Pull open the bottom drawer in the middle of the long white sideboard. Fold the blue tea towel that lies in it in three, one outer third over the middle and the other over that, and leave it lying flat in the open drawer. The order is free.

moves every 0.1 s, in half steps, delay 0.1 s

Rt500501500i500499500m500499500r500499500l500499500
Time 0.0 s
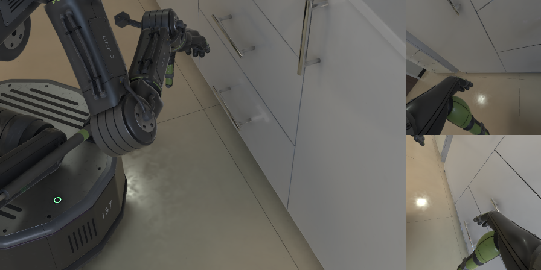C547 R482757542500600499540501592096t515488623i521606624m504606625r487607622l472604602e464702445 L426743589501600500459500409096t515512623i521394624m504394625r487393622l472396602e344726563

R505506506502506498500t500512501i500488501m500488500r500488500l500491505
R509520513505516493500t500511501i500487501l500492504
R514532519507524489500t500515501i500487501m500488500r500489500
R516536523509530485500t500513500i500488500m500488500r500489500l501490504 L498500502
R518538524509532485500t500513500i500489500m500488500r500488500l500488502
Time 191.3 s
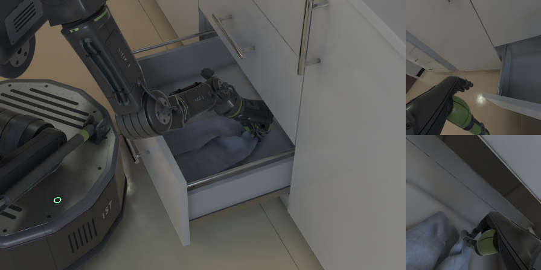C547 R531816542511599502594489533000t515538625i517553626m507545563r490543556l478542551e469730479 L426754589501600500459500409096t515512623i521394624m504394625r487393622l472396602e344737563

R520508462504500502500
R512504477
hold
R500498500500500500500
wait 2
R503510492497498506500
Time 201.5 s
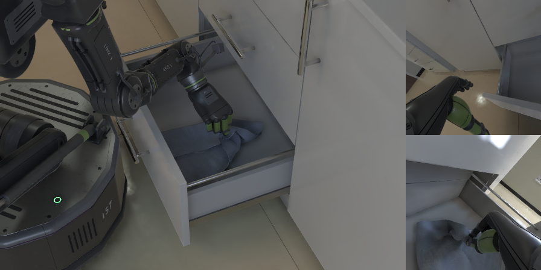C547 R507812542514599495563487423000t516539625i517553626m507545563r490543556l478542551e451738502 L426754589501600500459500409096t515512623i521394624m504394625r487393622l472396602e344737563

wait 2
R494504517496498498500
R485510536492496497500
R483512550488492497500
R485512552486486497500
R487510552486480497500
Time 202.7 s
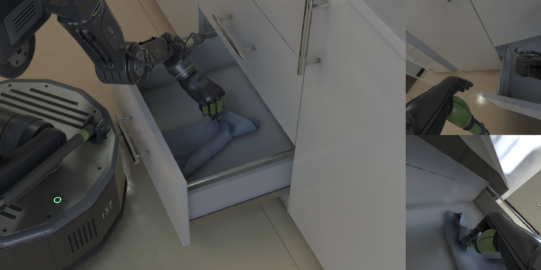C547 R503816560519596482579474445000t516539625i517553626m507545563r490543556l478542551e452734524 L426755589501600500459500409096t515512623i521394624m504394625r487393622l472396602e344737563

hold
hold
hold
R510500515496490500500
R521502530492478503500
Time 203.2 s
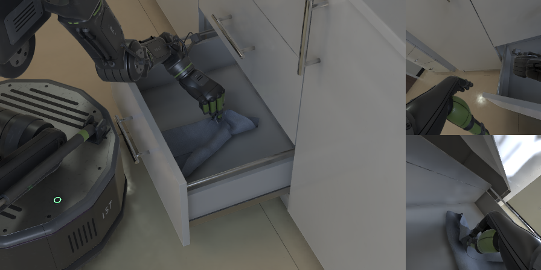C547 R504817562519596481583473450000t516539625i517553626m507545563r490543556l478542551e452734525 L426754589501600500459500409096t515512623i521394624m504394625r487393622l472396602e344737563

R528502537490470503500
R531502533490466503500
R533500527492464505500
R534500521492464505500
R532500517492468505500
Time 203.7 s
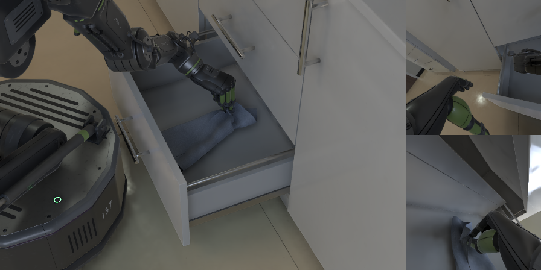C547 R512817569521595479594474478000t516539625i517553626m507545563r490543556l478542551e457731528 L426755589501600500459500409096t515512623i521394624m504394625r487393622l472396602e344737563

R527500513494472505500
R515500507498484502500
hold
hold
R500498500
hold
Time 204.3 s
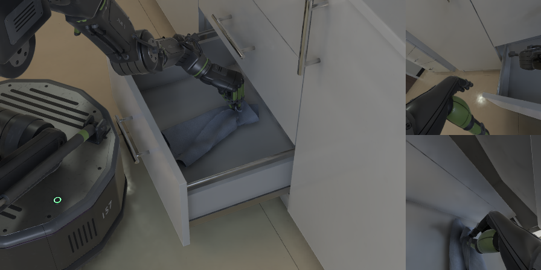C547 R516818571522595480597476490000t516539625i517553626m507545563r490543556l478542551e459731526 L426755589501600500459500409096t515512623i521394624m504394625r487393622l472396602e344737563

hold
R506502501498494502500
R512508503494488505500
R514510503492486505500
R510508503494488503500
R506504501
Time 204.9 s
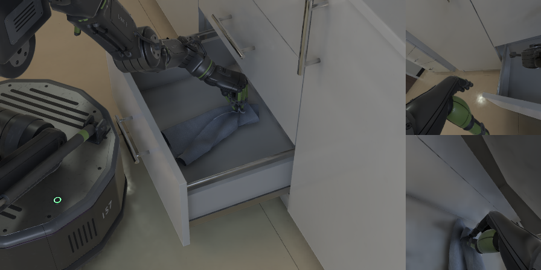C547 R518820571521595477598479501000t516539625i517553626m507545563r490543556l478542551e461730528 L426755589501600500459500409096t515512623i521394624m504394625r487393622l472396602e344737563

hold
R500498500500498500500
hold
hold
hold
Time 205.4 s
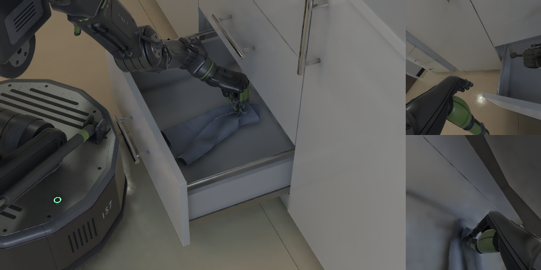C547 R519820571521595478598479502000t516539625i517553626m507545563r490543556l478542551e461730528 L426755589501600500459500409096t515512623i521394624m504394625r487393622l472396602e344737563

Rt501521492i503479492m500500501
Rt501508496i501492497m500499504r500499502l500500502
Rt500491499i499511500m500500507r500498506l501498507
Rt500483499i498521500m500499510r500498509l501498505
Rt500481499i498522499l500499503
Rt500487500i499513499m500500502r500499505l500500502
Rt500496500i500503499m500500502r500500502
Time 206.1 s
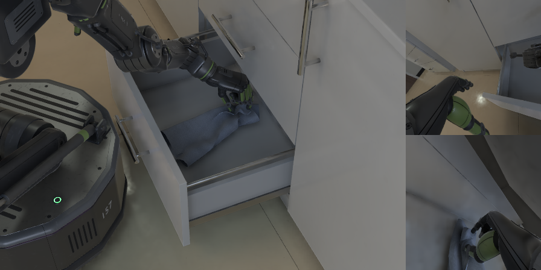C547 R519820571521595478598479502023t515521624i515574625m507544573r490541565l478540556e461730528 L426755589501600500459500409096t515512623i521394624m504394625r487393622l472396602e344737563

hold
Rl500500502
hold
hold
Rl501499501
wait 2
R496492504
R489478511504494502500
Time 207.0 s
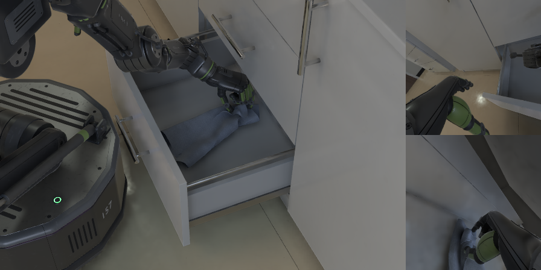C547 R518820572521595478598479502022t516521624i515573625m507544574r490541566l479539560e461730527 L426755589501600500459500409096t515512623i521394624m504394625r487393622l472396602e344737563

R484466506509484505500
R484460483509476509500
R485460465511472511500
R489464453511468513500
R491468447511466513500e534486374
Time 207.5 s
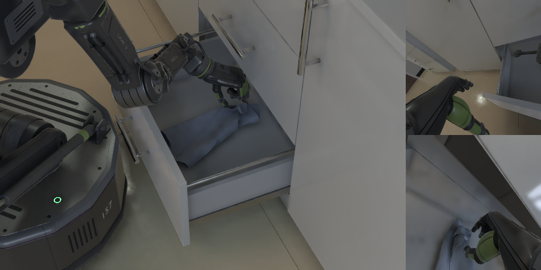C547 R514810567516598490597486521022t516521624i515573625m507544574r490541566l479539560e463735499 L426755589501600500459500409096t515512623i521394624m504394625r487393622l472396602e344737563

R492470442511466511500
R490472443509464509500
R492476440507464507500
R494482440505464506500
R494486440503464506500
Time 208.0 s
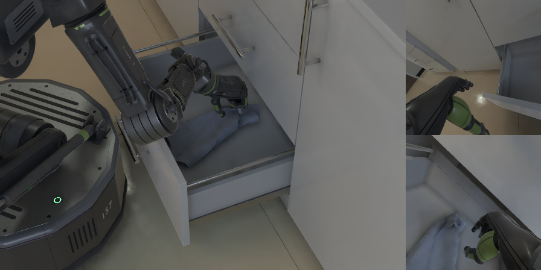C547 R512803549509600502584491554022t516521624i515573625m507544574r490541566l479539560e473725470 L426754589501600500459500409096t515512623i521394624m504394625r487393622l472396602e344737563

R494488442502464504500
R494488440502462502500
R494490442502464502500
R495490448502468502500
R496492458502474500500
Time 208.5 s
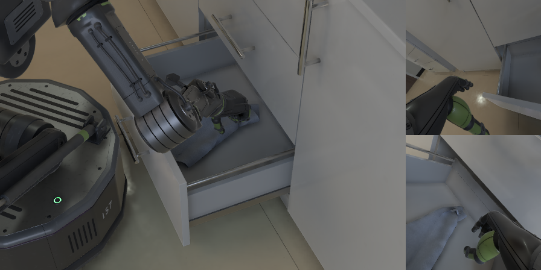C547 R510800535506600507563491577022t516521624i515573625m507544574r490541566l479539560e481709455 L426754589501600500459500409096t515512623i521394624m504394625r487393622l472396602e344737563

R498496478500486500500
hold
R500500500
hold
R498500500500496500500t500501500
R490504501500486504500t500506499i500495500m500500499r500500499l500500499
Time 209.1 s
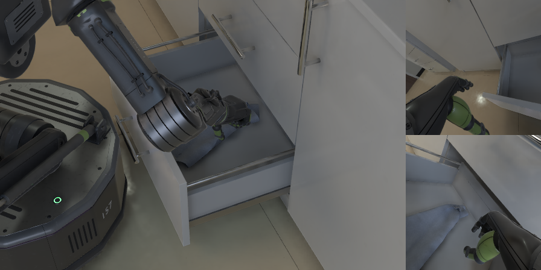C547 R510800533505600507559491580022t516521624i515573625m507544574r490541566l479539560e482706453 L426754589501600500460501409096t515512623i521394624m504394625r487393622l472396602e344737563

R480508502499474506500t500501500i500500501m499500500r500499500l500501500
R474510503499468506500t500507499i501495499m500500499r500500499l500500499
R472512503499464506500t500498500i500501500m500500501r500500501l500500501
R472514503499462508500t499498500
R472512503499462508500
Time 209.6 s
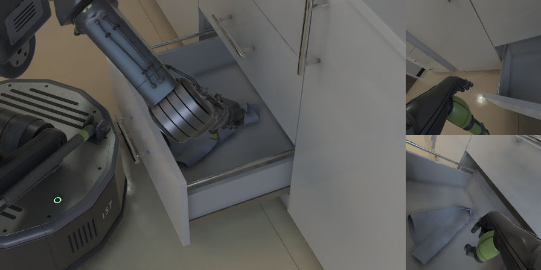C547 R503804533497600507533495594018t515524624i516571625m506544574r490540566l479539560e490702457 L426754589501600500460501409096t515512623i521394624m504394625r487393622l472396602e344737563

R472510503499464508500
R472510503499464508500
R474512503499464506500
R474512503499464506500
R472512503499462508500
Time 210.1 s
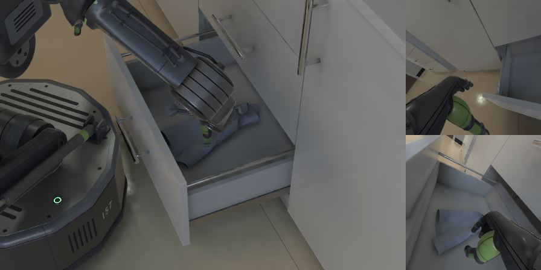C547 R496807534489599504504497600020t515523624i515572625m506544575r490540566l479539560e498699467 L426754589501600500459501409096t515512623i521394624m504394625r487393622l472396602e344737563

R474510503499462508500e514504537
R472512501497464506500e510510535
R470514501495464507500e508512537
R474516505495464507500
R474518505493464507500
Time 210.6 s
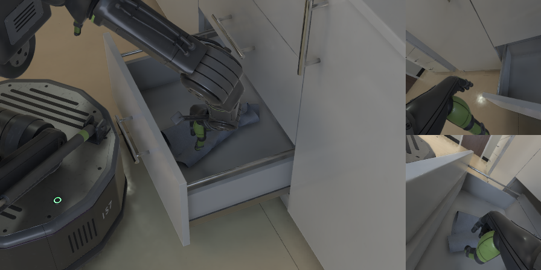C547 R488811534482598495467498594020t515523624i515572625m506544575r490540566l479539560e501701477 L426754589501600500460501409096t515512623i521394624m504394625r487393622l472396602e344737563

R472518503493464507500
R474518503490464505500
R474520503488464505500
R476520504488464505500
R478518502490468503500
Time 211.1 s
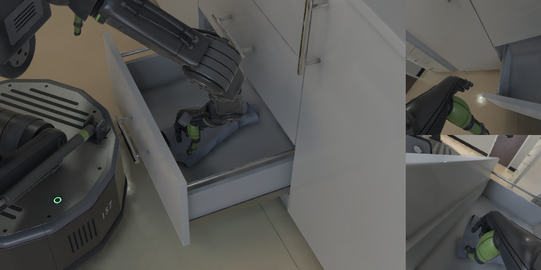C547 R482816534480596482440503580020t515523624i515572625m506544575r490540566l479539560e500707490 L426754589501600500460501409096t515512623i521394624m504394625r487393622l472396602e344737563

R482514502492476503500
hold
R498500500498496500500
R500498500
hold
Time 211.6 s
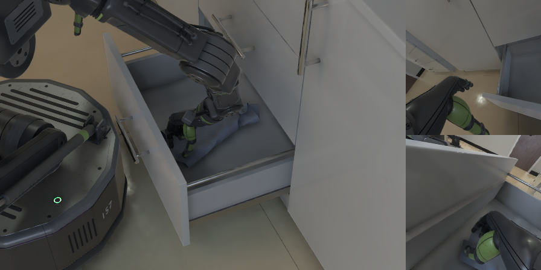C547 R479819533481595474429505570020t515523624i515572625m506544575r490540566l479539560e498709495 L426754589501600500459500409096t515512623i521394624m504394625r487393622l472396602e344737563

hold
R496500502493500493500t500502500i499498500
R494500503486500485500t500503500i500497500m500500499r500500499l500500499
R492500503480500480500t501512498i501488498m500500497r500500498l500500498
R492500503478502476500t501504499i501496499m500500499r500500499l500500499
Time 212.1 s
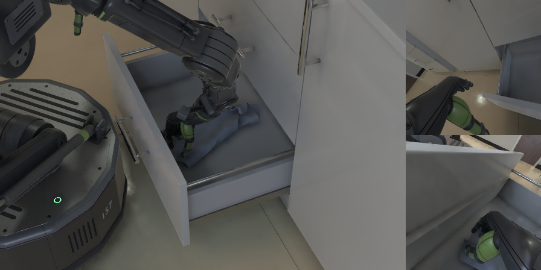C547 R478819533492593464430521568010t515529623i516565624m507544573r490540565l479539559e500706498 L426754589501600500460500409096t515512623i521394624m504394625r487393622l472396602e344737563

R490500505478502476500t501511497i501489497m500500498r500500498l500500498
R490502503480500478500t499495501i499505501m500500502r500500501l500500501
R494512503484500483500
R498520500491502491500
R505516493
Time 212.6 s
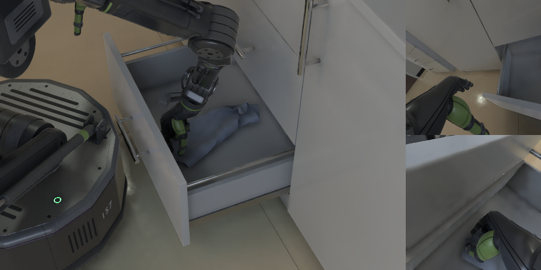C547 R478822533506587451435540565014t515526624i515568625m507544575r490540566l478539560e501704509 L426755589501600500459500409096t515512623i521394624m504394625r487393622l472396602e344737563

R513508485
R516500482
R517498484
R509498491
hold
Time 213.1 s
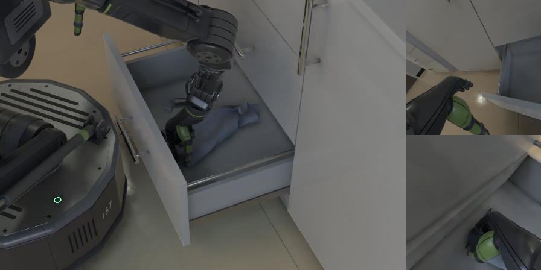C547 R481823530506587451435540565015t514526624i515568625m507544575r490540566l478539560e501705506 L426754589501600500459500409096t515512623i521394624m504394625r487393622l472396602e344737563

hold
hold
R502500502505496508500
R504502504514494515500t501509498i501492498m500500499r500500499l501500499
R506504501518494520500t501504500i500496500r499500500l501500500
R506506499520496522500t501509498i501492498r500500499l500500499
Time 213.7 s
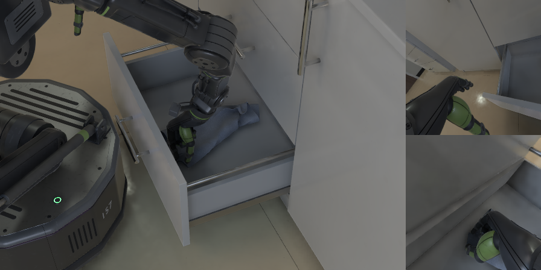C547 R481823530498591459430529565008t515531623i516563624m507544574r490540565l479539559e499708502 L426754589501600500459500409096t515512623i521394624m504394625r487393622l472396602e344737563

R504506498520498522500t502519494i503482494m500500497r500500497l500500498
R504504498518498518500t503527489i505475489
R502502500511498509500t502518493i503483493m500500497r500500497l501501497
R500500500t501511497i502491497m500500497r500500497
R498498500500500500500t501506499i501495499m500500497l501501498
